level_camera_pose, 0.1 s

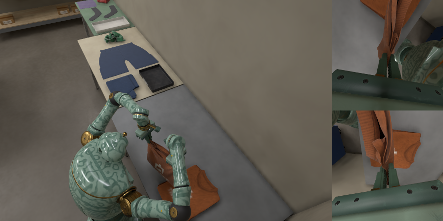R 101 1039 453, 11 99 -9, 66 0 75, 7. L -56 1018 591, 19 97 -14, -65 1 -76, 6. Base. Camera 2193, 3 78 63, 100 -4 0
R525760363511599491566500575007 L486755398519597486435501424006 B500500500

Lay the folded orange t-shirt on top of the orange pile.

R523760358510599490570501571004 L485755395518597485432501427004
